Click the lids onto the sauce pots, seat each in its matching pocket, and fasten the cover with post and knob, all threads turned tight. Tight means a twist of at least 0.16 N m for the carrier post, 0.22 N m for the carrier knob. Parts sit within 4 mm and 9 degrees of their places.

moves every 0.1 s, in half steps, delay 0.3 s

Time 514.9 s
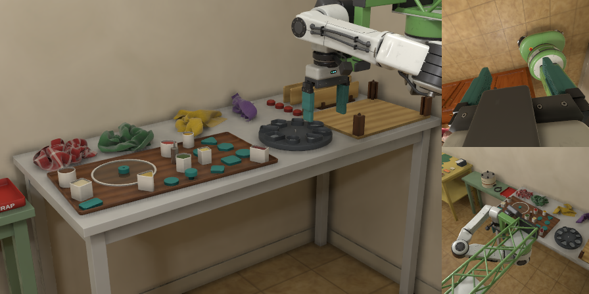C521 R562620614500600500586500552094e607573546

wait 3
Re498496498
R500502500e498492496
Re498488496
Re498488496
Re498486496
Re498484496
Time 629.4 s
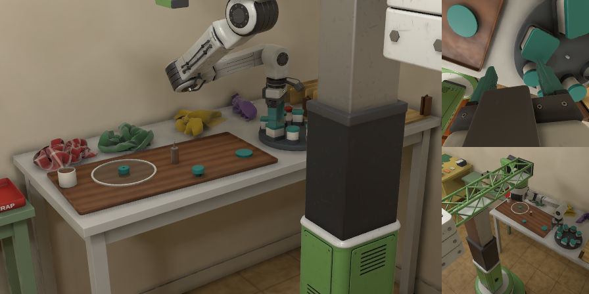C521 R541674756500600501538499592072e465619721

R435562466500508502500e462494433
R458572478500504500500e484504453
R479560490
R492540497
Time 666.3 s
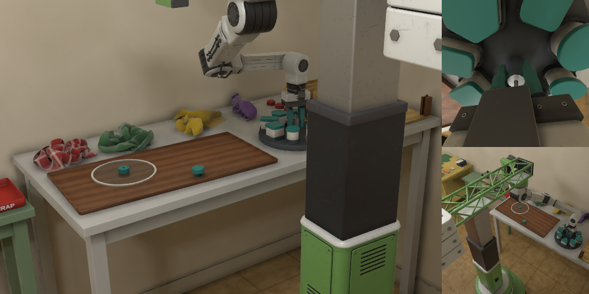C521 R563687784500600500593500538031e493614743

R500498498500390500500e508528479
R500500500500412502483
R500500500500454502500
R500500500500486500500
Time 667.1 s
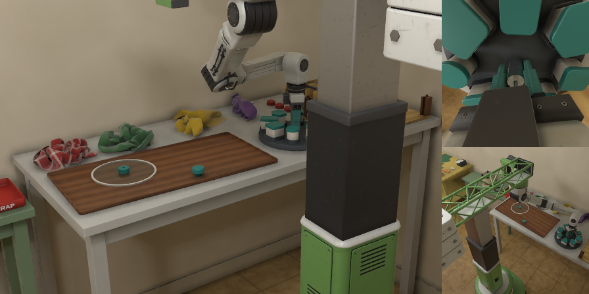C521 R563687784500600500497500600031e495624737

R500500500502568500500e491480515
R500500500502598500500
R500500500500610500500
R500500500500610500500e492468521
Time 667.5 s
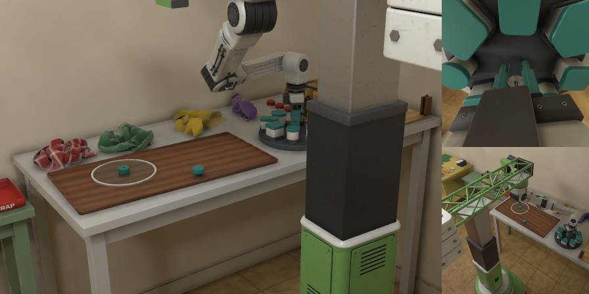C521 R563687784500600500503500600025e495624737

R500500498500610500500
R500498498500612500500
R500498498500612500500e496470518
R500498498500610500500
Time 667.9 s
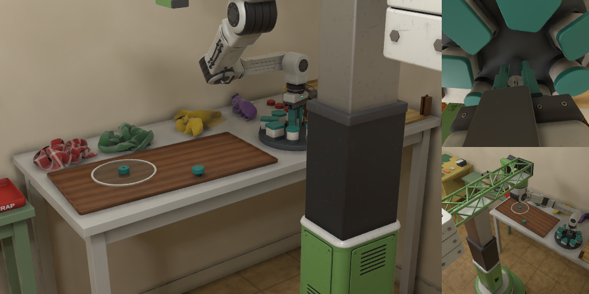C521 R563687784500600500571500571025e493617741

R500498498500610500500e496470518
R500498498500612500500
R500498498500612500500
R500498498500610500500e499474514
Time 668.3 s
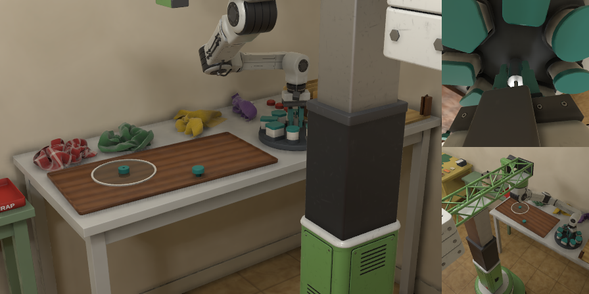C521 R563687784500600500600500498025e493611745

R498498498500610500500
R498498498500612500500e499474512
R498498498500612500500
R498498498500610500500
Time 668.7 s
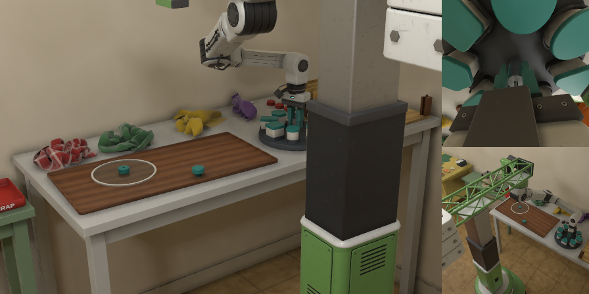C521 R563687784500600500568500427025e492606748

R498498500500610500500e503478512
R498498500500610500500
R498498500500612500500
R498498500500612500500e503480510
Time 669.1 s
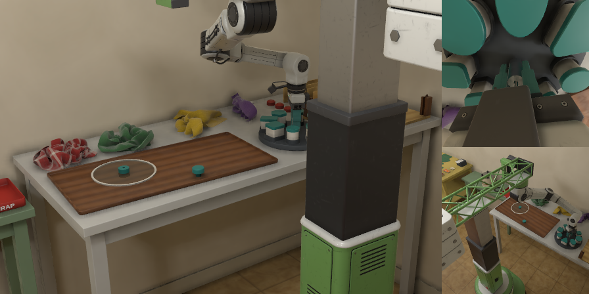C521 R564687784500600500494500400025e493602750

R498498500500610500500
R498498500500610500500
R498498500500612500500e505482508
R498498500500612500500
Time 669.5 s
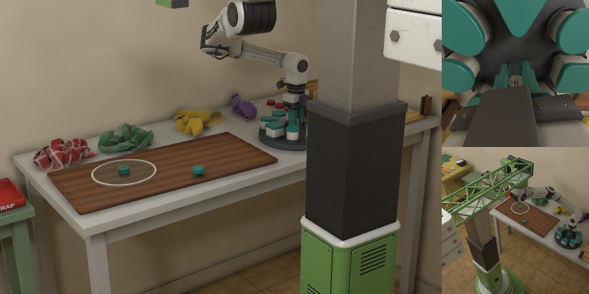C521 R563687784500600500424500435025e493598752

R498498502500610500500
R500498502500586500500e505488506
R500498502500544500500
hold
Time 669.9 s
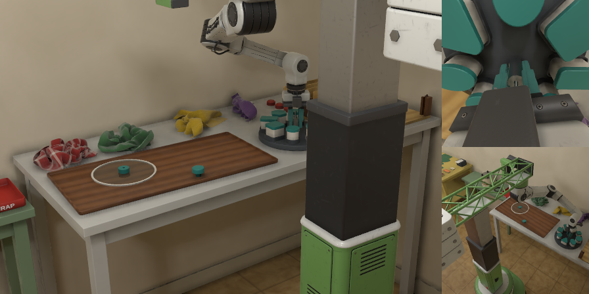C521 R563687784500600500401500510025e494594754

hold
R500498500500500500510
R500498500500500500506
hold
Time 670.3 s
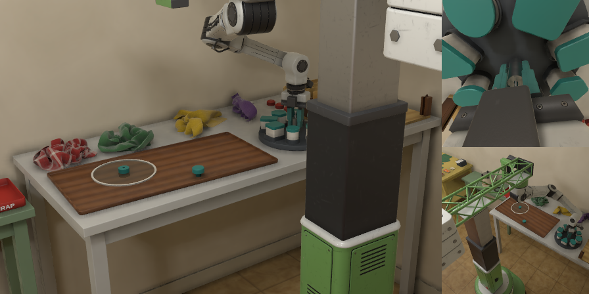C521 R563687784500600500412500548025e495593754

hold
hold
R500498500
R500498500500492500500
R500500500500456500500
